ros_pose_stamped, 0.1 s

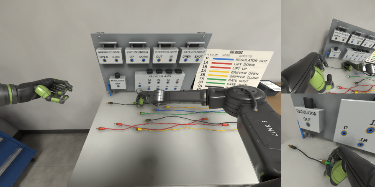R 573 20 853, -2 51 -86, 100 6 2, 0, tips 18 37 106, 19 58 108, 6 45 63, -10 43 56, -22 42 51. L 410 269 1085, 14 -78 -61, -99 -17 -1, 15, tips 17 -25 107, 17 -68 108, 6 -44 74, -10 -40 66, -21 -39 60. Base. Camera 107 1 1343, 76 -1 -65, -2 -100 0
right_pose: {position: {x: 0.5725, y: 0.0202, z: 0.8525}, orientation: {x: -0.658, y: -0.704, z: -0.188, w: 0.189}}
right_gripper: {position: 0.0000}
right_thumb: {thumb_x: 0.0176, thumb_y: 0.0372, thumb_z: 0.1056}
right_index: {index_x: 0.0187, index_y: 0.0577, index_z: 0.1077}
right_middle: {middle_x: 0.0061, middle_y: 0.0453, middle_z: 0.0630}
right_ring: {ring_x: -0.0099, ring_y: 0.0427, ring_z: 0.0560}
right_little: {little_x: -0.0217, little_y: 0.0417, little_z: 0.0509}
left_pose: {position: {x: 0.4095, y: 0.2686, z: 1.0847}, orientation: {x: 0.686, y: -0.579, z: 0.339, w: 0.282}}
left_gripper: {position: 0.0154}
left_thumb: {thumb_x: 0.0167, thumb_y: -0.0255, thumb_z: 0.1067}
left_index: {index_x: 0.0172, index_y: -0.0682, index_z: 0.1076}
left_middle: {middle_x: 0.0062, middle_y: -0.0435, middle_z: 0.0744}
left_ring: {ring_x: -0.0097, ring_y: -0.0404, ring_z: 0.0664}
left_little: {little_x: -0.0212, little_y: -0.0392, little_z: 0.0597}
base: {forward: 0.0000, left: 0.0000, turn_left: 0.000}

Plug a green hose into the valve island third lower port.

right_pose: {position: {x: 0.5562, y: 0.0194, z: 0.8783}, orientation: {x: -0.695, y: -0.668, z: -0.194, w: 0.182}}
right_thumb: {thumb_x: 0.0208, thumb_y: 0.0577, thumb_z: 0.0920}
right_index: {index_x: 0.0228, index_y: 0.0371, index_z: 0.0932}
right_middle: {middle_x: 0.0062, middle_y: 0.0453, middle_z: 0.0629}
right_ring: {ring_x: -0.0100, ring_y: 0.0430, ring_z: 0.0559}
right_little: {little_x: -0.0213, little_y: 0.0417, little_z: 0.0508}
left_pose: {position: {x: 0.4092, y: 0.2685, z: 1.0850}, orientation: {x: 0.686, y: -0.579, z: 0.339, w: 0.281}}
left_gripper: {position: 0.0156}
left_thumb: {thumb_x: 0.0167, thumb_y: -0.0253, thumb_z: 0.1068}
left_index: {index_x: 0.0166, index_y: -0.0684, index_z: 0.1079}
left_middle: {middle_x: 0.0062, middle_y: -0.0436, middle_z: 0.0745}
left_little: {little_x: -0.0210, little_y: -0.0392, little_z: 0.0598}
base: {forward: 0.0001, left: 0.0001, turn_left: 0.000}
